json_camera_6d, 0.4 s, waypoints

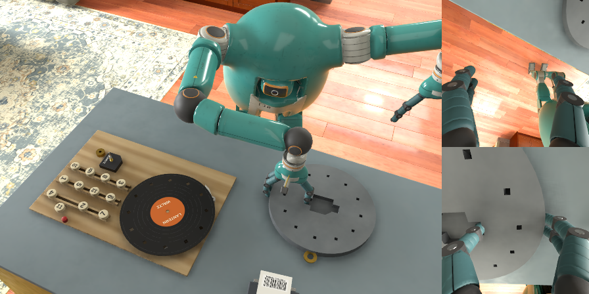R 193 141 1154, 1 66 75, -95 -24 22, 94, tips 0 -60 145, 12 52 147, -12 51 147. L 576 -83 1128, 0 66 75, -100 -1 2, 126, tips 0 75 145, 12 -74 147, -12 -74 147. Base. Camera 986, 0 -66 -75
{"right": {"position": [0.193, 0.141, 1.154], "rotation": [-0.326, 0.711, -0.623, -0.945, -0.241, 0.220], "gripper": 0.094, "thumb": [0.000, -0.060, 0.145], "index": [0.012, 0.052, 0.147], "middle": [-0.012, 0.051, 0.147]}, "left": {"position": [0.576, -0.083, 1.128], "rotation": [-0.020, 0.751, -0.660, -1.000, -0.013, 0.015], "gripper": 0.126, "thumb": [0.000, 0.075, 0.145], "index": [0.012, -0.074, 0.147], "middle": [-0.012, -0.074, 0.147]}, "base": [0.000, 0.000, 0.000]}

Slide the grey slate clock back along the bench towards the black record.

{"right": {"position": [0.155, 0.137, 1.157], "rotation": [-0.048, 0.754, -0.655, -0.999, -0.034, 0.034], "gripper": 0.079, "thumb": [0.000, -0.018, 0.142], "index": [0.012, 0.022, 0.144], "middle": [-0.012, 0.024, 0.145]}, "left": {"position": [0.575, -0.084, 1.128], "rotation": [-0.020, 0.751, -0.660, -1.000, -0.013, 0.017], "gripper": 0.126, "thumb": [0.000, 0.075, 0.145], "index": [0.012, -0.074, 0.147], "middle": [-0.012, -0.074, 0.147]}, "base": [0.000, 0.000, 0.000]}
